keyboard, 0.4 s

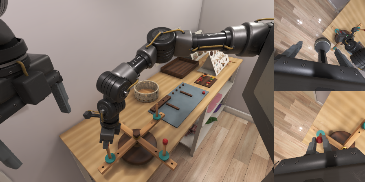R -157 530 383, -26 97 -1, -4 0 100, 21. L -179 201 177, 0 100 0, 28 0 96, 110. Camera 1552, -3 58 82, 100 5 0

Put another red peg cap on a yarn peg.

R> d1 f5 x21
